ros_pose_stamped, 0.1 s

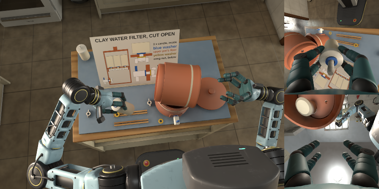R 364 -188 1193, 18 95 25, -98 15 13, 58, tips 19 -37 131, 19 37 131, -19 37 132, -19 -37 131. L 359 221 1114, -4 -53 -85, -6 85 -52, 31, tips 19 23 130, 19 -25 131, -19 -25 131, -19 23 131. Base. Camera 116 150 1941, 32 -3 -95, -11 -99 0
right_pose: {position: {x: 0.3635, y: -0.1877, z: 1.1931}, orientation: {x: -0.358, y: 0.495, z: 0.544, w: 0.575}}
right_gripper: {position: 0.0578}
right_thumb: {thumb_x: 0.0188, thumb_y: -0.0370, thumb_z: 0.1310}
right_index: {index_x: 0.0186, index_y: 0.0370, index_z: 0.1311}
right_middle: {middle_x: -0.0186, middle_y: 0.0372, middle_z: 0.1315}
right_ring: {ring_x: -0.0186, ring_y: -0.0369, ring_z: 0.1311}
left_pose: {position: {x: 0.3586, y: 0.2209, z: 1.1144}, orientation: {x: 0.022, y: -0.961, z: 0.273, w: 0.030}}
left_gripper: {position: 0.0314}
left_thumb: {thumb_x: 0.0192, thumb_y: 0.0226, thumb_z: 0.1303}
left_index: {index_x: 0.0186, index_y: -0.0249, index_z: 0.1308}
left_middle: {middle_x: -0.0186, middle_y: -0.0253, middle_z: 0.1311}
left_ring: {ring_x: -0.0186, ring_y: 0.0235, ring_z: 0.1306}
base: {forward: 0.0000, left: 0.0000, turn_left: 0.000}

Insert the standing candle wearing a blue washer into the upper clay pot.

right_pose: {position: {x: 0.3536, y: -0.1740, z: 1.2160}, orientation: {x: -0.372, y: 0.410, z: 0.556, w: 0.620}}
right_gripper: {position: 0.0579}
right_thumb: {thumb_x: 0.0188, thumb_y: -0.0377, thumb_z: 0.1313}
right_index: {index_x: 0.0186, index_y: 0.0377, index_z: 0.1311}
right_ring: {ring_x: -0.0186, ring_y: -0.0368, ring_z: 0.1314}
left_pose: {position: {x: 0.3597, y: 0.1731, z: 1.1805}, orientation: {x: -0.131, y: -0.915, z: 0.382, w: -0.018}}
left_gripper: {position: 0.0167}
left_thumb: {thumb_x: 0.0184, thumb_y: -0.0013, thumb_z: 0.1204}
left_index: {index_x: 0.0186, index_y: 0.0101, index_z: 0.1144}
left_middle: {middle_x: -0.0186, middle_y: 0.0109, middle_z: 0.1138}
left_ring: {ring_x: -0.0186, ring_y: -0.0103, ring_z: 0.1147}
base: {forward: 0.0000, left: 0.0001, turn_left: 0.000}
